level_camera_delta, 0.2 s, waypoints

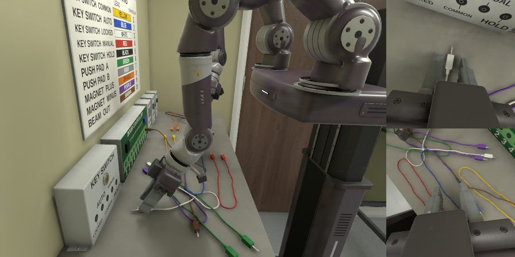R 24 229 722, -27 82 -51, -87 2 49, 31. L -106 387 464, -56 83 -7, -12 0 99, 30. Base. Camera 419, 1 36 93, 100 -4 0

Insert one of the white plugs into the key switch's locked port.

R500500500 L500507500500500501500 B500500500
